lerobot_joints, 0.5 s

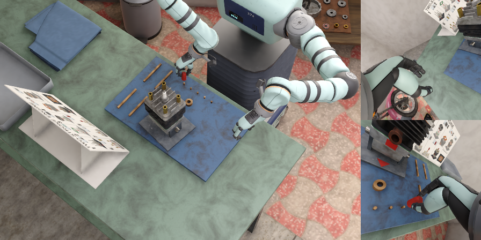R joints 134 37 -111 127 -126 96 -58, 416 -72 95, 0 0 -100, 79 -61 0, 6, tips 13 25 105, 13 52 105, 6 37 54. L joints 91 82 -48 93 120 -93 45, 576 306 287, -1 0 -100, -95 31 1, 33, tips 13 -17 104, 20 -63 105, 6 -63 105. Torso joints 179. Base. Camera 1276 623 1719, -37 -31 -87, -62 79 -2
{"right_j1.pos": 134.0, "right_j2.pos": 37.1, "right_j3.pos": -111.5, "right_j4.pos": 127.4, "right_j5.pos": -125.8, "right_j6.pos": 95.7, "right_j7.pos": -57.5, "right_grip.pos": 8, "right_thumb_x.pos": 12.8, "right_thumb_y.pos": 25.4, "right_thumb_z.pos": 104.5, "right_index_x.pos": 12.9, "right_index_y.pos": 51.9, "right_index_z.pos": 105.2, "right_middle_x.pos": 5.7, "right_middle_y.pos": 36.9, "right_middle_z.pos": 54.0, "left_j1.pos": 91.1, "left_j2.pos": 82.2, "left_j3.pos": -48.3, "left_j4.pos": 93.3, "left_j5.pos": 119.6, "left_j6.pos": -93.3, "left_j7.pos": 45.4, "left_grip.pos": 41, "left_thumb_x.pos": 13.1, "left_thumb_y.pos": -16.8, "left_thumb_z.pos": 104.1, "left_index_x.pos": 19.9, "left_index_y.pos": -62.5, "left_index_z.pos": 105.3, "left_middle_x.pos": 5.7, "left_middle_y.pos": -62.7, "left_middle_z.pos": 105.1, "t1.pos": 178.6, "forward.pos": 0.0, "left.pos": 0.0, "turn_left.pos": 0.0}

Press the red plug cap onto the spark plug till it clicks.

{"right_j1.pos": 147.4, "right_j2.pos": 44.4, "right_j3.pos": -106.8, "right_j4.pos": 119.7, "right_j5.pos": -111.5, "right_j6.pos": 100.9, "right_j7.pos": -78.8, "right_grip.pos": 0, "right_thumb_x.pos": 13.7, "right_thumb_y.pos": 36.4, "right_thumb_z.pos": 101.6, "right_index_x.pos": 14.9, "right_index_y.pos": 41.3, "right_index_z.pos": 102.4, "right_middle_x.pos": 5.7, "right_middle_y.pos": 38.0, "right_middle_z.pos": 52.3, "left_j1.pos": 91.1, "left_j2.pos": 82.2, "left_j3.pos": -48.3, "left_j4.pos": 93.3, "left_j5.pos": 119.5, "left_j6.pos": -93.3, "left_j7.pos": 45.4, "left_grip.pos": 42, "left_thumb_x.pos": 13.0, "left_thumb_y.pos": -16.6, "left_thumb_z.pos": 104.1, "left_index_x.pos": 19.8, "left_index_y.pos": -62.5, "left_index_z.pos": 105.2, "left_middle_x.pos": 5.5, "left_middle_y.pos": -63.2, "left_middle_z.pos": 105.3, "t1.pos": 178.6, "forward.pos": 0.0, "left.pos": 0.1, "turn_left.pos": 0.0}
